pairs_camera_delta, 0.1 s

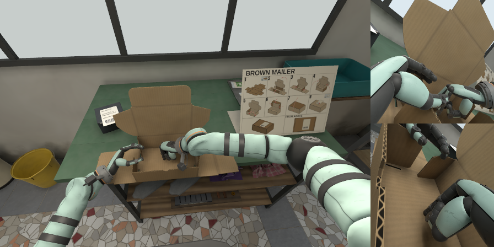R -81 141 641, -20 71 68, -82 -50 28, 0, tips 18 37 68, 14 42 105, 5 36 63. L -162 114 571, 99 -6 12, 12 80 -59, 33, tips 17 -23 105, 17 -66 106, 6 -71 106. Base. Head -6 41. Camera 1413, 1 -69 -72

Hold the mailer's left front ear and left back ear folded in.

R: position x=-1 y=+4 z=+5 rotation rx=-0.4 ry=+0.3 rz=-0.2 thumb thumb_x=+0 thumb_y=+0 thumb_z=-1 index index_x=-2 index_y=+12 index_z=+2 middle middle_x=+1 middle_y=-1 middle_z=+0 | L: position x=+1 y=+2 z=+5 rotation rx=-0.6 ry=+0.6 rz=+0.0 grip=+22 thumb thumb_x=-4 thumb_y=+16 thumb_z=+0 index index_x=+0 index_y=-8 index_z=+0 middle middle_x=-2 middle_y=-6 middle_z=+0 | base forward=+0 left=+0 turn_left=+0.0
